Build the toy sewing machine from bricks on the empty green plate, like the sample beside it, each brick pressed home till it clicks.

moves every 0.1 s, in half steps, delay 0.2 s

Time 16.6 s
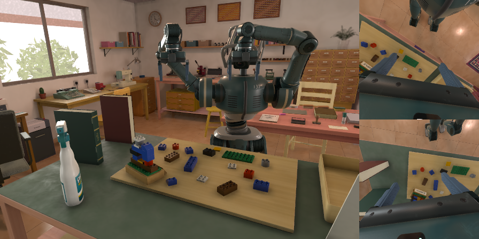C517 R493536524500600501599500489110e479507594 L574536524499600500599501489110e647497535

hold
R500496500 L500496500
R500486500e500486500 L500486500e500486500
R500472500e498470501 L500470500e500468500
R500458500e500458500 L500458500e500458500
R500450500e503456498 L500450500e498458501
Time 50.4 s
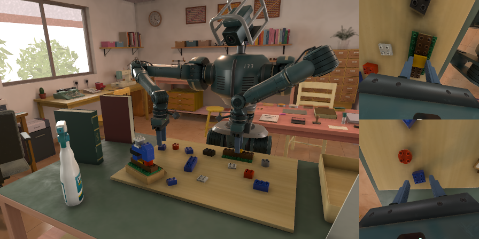C517 R478606506500600500473500404050e445525569 L561606478501600499545500590031e615512446

R500504500 L500520500
R501518497500498500500
R501530497
R501526497 L502508499
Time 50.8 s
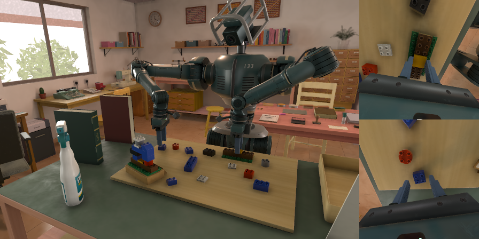C517 R478606506500600500473500404050e445525569 L561606478500600500545500589031e615513445

R499516498 L502498499
R500508500 L502496499
L500496500
hold
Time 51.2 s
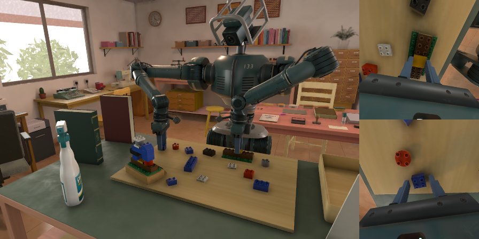C517 R478612506500600500474500403050e445527567 L561606478501600500545500589031e616513446

hold
R500500500500500500460 L500504500500502500507
R500500500500500500460 L500506500
R500500500500500500460 L500504500
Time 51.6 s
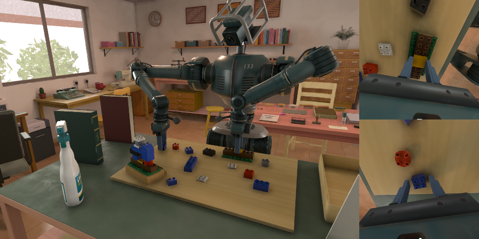C517 R478612506500600500474500403050e445527567 L561606478501600499545500589031e615512446

R500500500500500500462
hold
hold
hold
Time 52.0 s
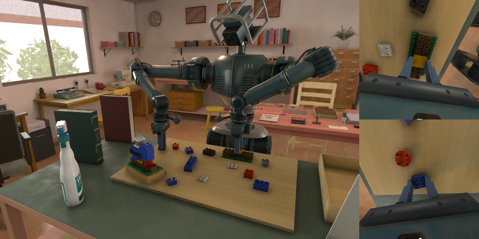C517 R478612506500600500474500403030e445527567 L561606478501600500545500589031e615513446

hold
L500502500500498500519
hold
L500502500500500500500
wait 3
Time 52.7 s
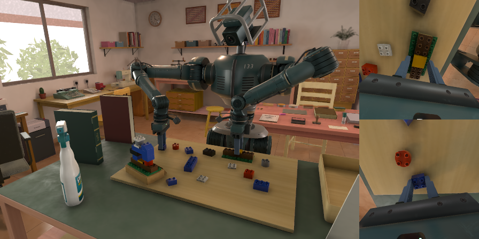C517 R478612506500600500474500403030e445527567 L561607478501600500545500589049e615513445

R500490500
R503470501
R521456496500502500500 L499490498
R549456488501504502500 L496472493500502500500
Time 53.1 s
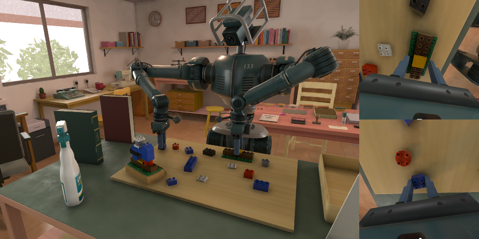C517 R478610506500600500474500403030e445526567 L561607478501600500545500589050e615513445

R575466481501504502500e509476440 L483464473500504500500
R588478475500506500500e514476425 L466470446500506500500
R593486472500506500500e521480413 L453476428500508500500
R593490472500506500500e530486408 L446482421501510502500
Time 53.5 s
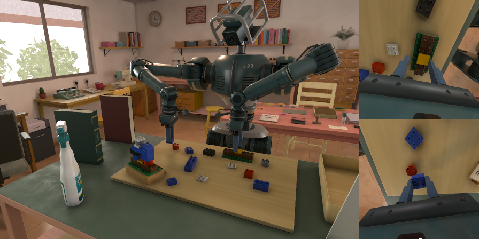C517 R490602503499600500471500404030e446522561 L558601474501600499547500588050e617510446

R593492472501506497500e535490412 L445486416500512500500
R595492471501506497500e542490412 L445488416500510500500
R594492469500506500500 L445492416500510500500
R592492470500506500500 L445492416498510501500
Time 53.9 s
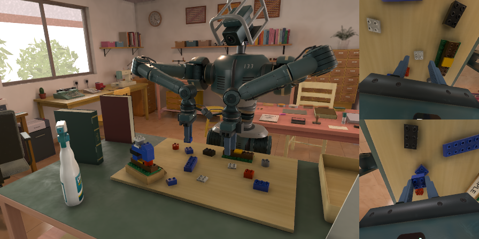C517 R511599497500600501467501406030e453519541 L546597456501600500554499584050e614512446

R592492470499506498500 L448496421499510503500
R591492469499506498500 L452500431499510503500
R591494469 L463508445498506501500
R593494468500504500500 L477516463498504501500
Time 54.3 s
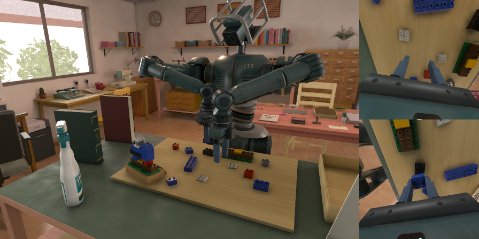C517 R532597490499600501462501407030e466518521 L535595438500600501560499580050e606517446

R590496467500506500500e583498443 L488518481
R593498468499506498500 L494512494498502501500
R587504469499506498500
R577510473 L500502500
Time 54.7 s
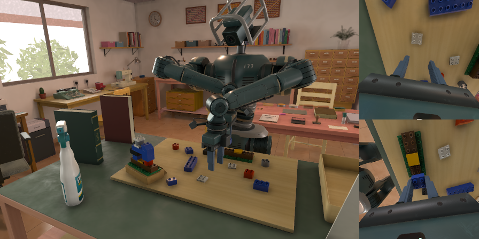C517 R553596483499600502459501409030e483518507 L530598432500600501562500578050e600522447

R557514478499504498500
R534520486
R515520493500502500500
R504514500
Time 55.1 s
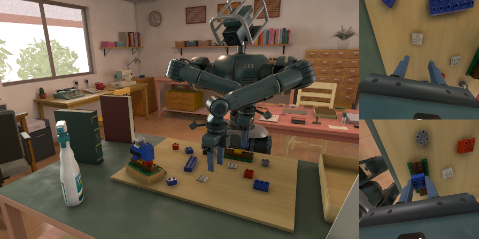C517 R568599477500600501455501410030e498521499 L530599432500600500562500578050e600522447

R500506500
hold
hold
R499504498
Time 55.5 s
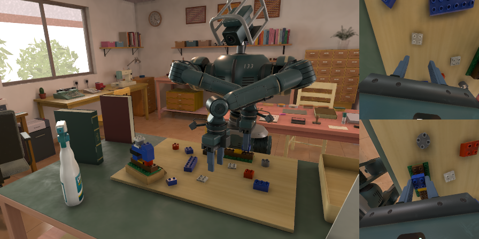C517 R569601477500600502455501411030e501523498 L530599432500600500562500578050e600522447

R501510497498500501500
R501512497
R500510500
R500510500
R500510500
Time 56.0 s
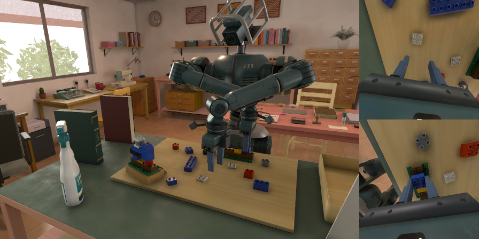C517 R569603476499600501455500411030e501524498 L530599432500600500562500578050e600522447

R500508500
hold
hold
R500510500
R500518500
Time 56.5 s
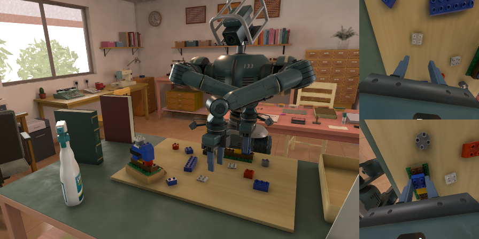C517 R569605476499600501455500411030e501525498 L530599432500600500562500578050e600522447

R500518500
R500520500
hold
R498518501
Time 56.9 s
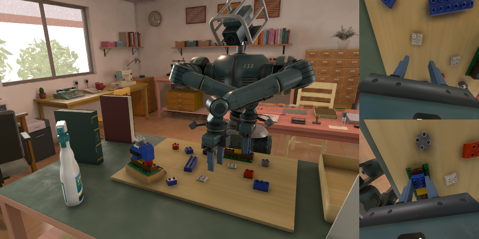C517 R569606476500600501455500411030e501526498 L530599432500600500562500578050e600522447

R498508501
R498496501
R500494500
hold
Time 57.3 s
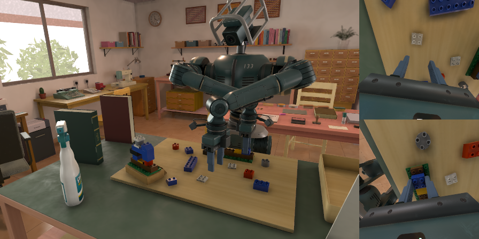C517 R569606476500600501455500411030e501526498 L530599432500600500562500578050e600523447

R500498500
hold
R499500498500500500507
R500504500
R500506500
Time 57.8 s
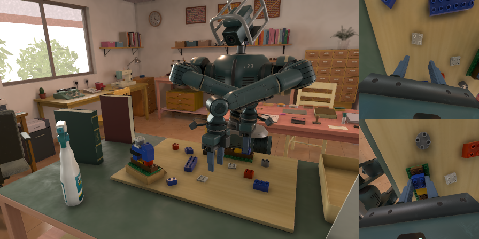C517 R569605477499600501455501411030e501525498 L530599432500600500562500578050e600522447

R500504500
hold
hold
R500502500500500500519
hold
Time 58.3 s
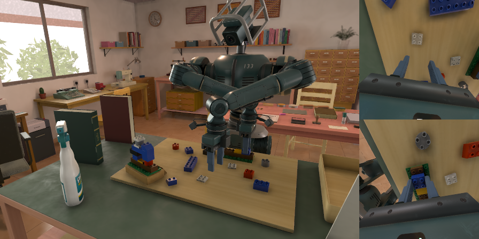C517 R569606476500600501455501411031e501526498 L530599432500600500562500578050e600522447

hold
hold
hold
hold
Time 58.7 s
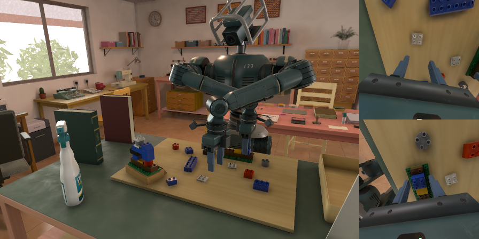C517 R569606476500600501455500411050e501526498 L530599432500600500562500578050e600522447

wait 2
R498488501
R498468501500502500500
R479460508500508500500
R448468523500516500500
R423478532500522500500
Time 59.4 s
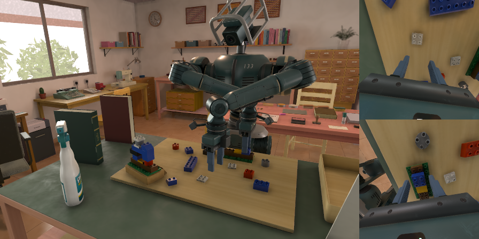C517 R569602476500600501454500411050e501524498 L530599432500600500562500578050e600522447

R412488536500524500500
R410494537500524500500
R408496539502526499500e420482557
R408498539500526500500 L505500508
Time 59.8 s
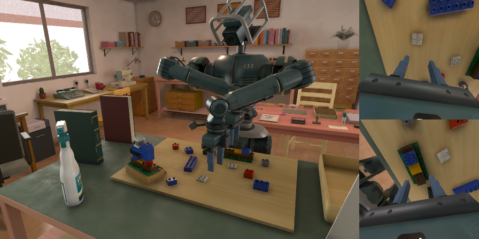C517 R554597483500600500442500419050e486519505 L530599432500600500562500578050e600522447

R408498539501524502500 L517500523e517486497
R408498539501524502500 L524500539e524476497
R408498539500524500500 L528500556
R408498539500524500500 L526502568
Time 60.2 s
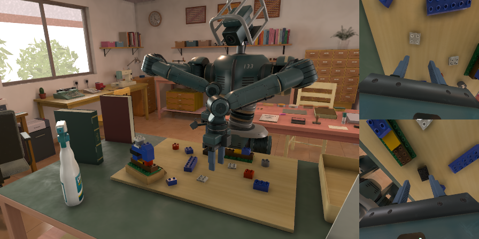C517 R533596491500600500427500432050e468516520 L532599434500600500562500578050e602521447

R408498539501526502500 L522502576
R407498540501526502500 L516502582
R408498539500524500500 L505502584
R408498539500524500500e472510605 L495502583
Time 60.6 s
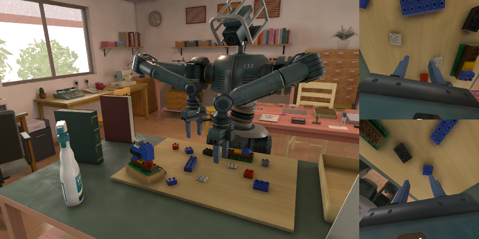C517 R513596500500600500415500447050e454516540 L537599448500600500562500578050e607516446

R407500540501526502500e479512605 L490502582
R414504535501524502500e487520596 L484504581
R423508532500520500500e495522583 L479506579
R442512524500516500500 L477508573
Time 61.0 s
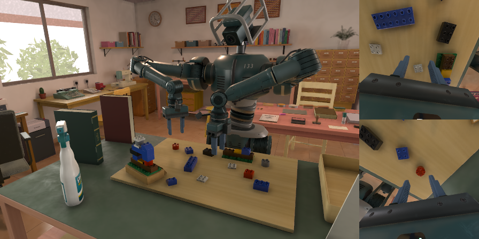C517 R492596509500600500406500465050e446519565 L537600467500600500562501578050e602514448

R463518516501512502500 L478510563
R481518507501508502500 L483516548
R494512501 L489518531
R499506498 L495516515
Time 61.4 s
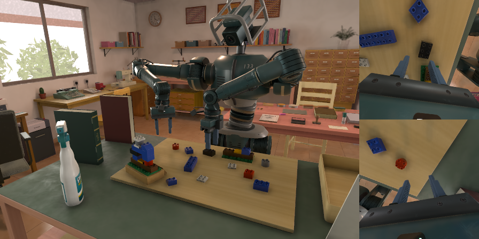C517 R479598514500600500403500477050e446524579 L532601483500600500562500578050e592514452

L498510504
hold
L500502500
hold
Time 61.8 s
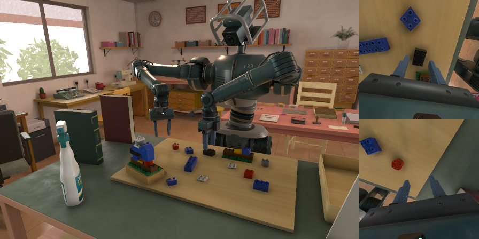C517 R478600514500600500402500479050e446524579 L531605487500600500562500578050e588516454

hold
hold
L499516498500498500500e494504501
L501532497e489514502
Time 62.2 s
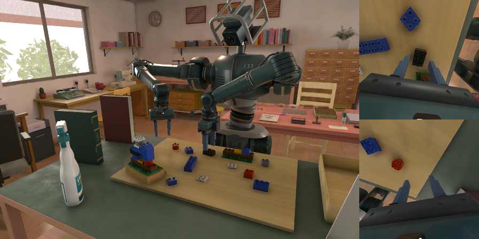C517 R478600514500600500402500479050e446524579 L531605487500600500562500578050e588516454

L502530499e493516500
L500518500e497512499
L500508500e498504501
hold
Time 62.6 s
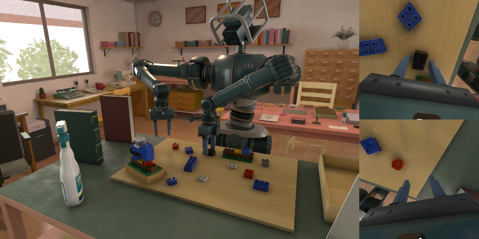C517 R478600514500600500402500479050e446524579 L531610487500600500562500579050e586518454

hold
hold
L500500500500500500460
L500500500500500500460
L500500500500500500460
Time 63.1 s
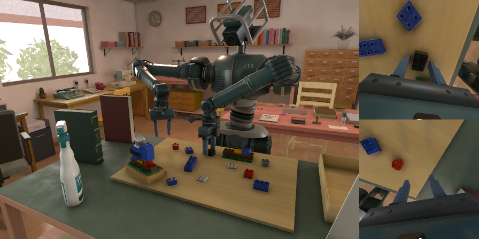C517 R478600514500600500402500479050e446524579 L531611487500600500562500579050e586519454

L500500500500500500461
hold
hold
hold
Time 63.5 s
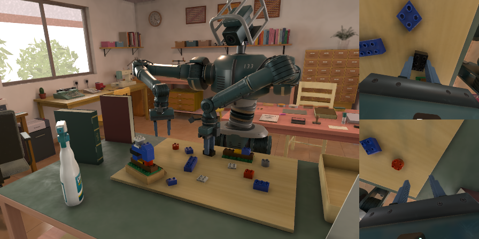C517 R478600514500600500402500479050e446524579 L531611487500600500562500579030e586519454

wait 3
R506500499
R515502493
R525502487 L502488499
R536502482 L503468498500498500500
R543504478 L521454492500494500500
R544506477 L549452484502492499500
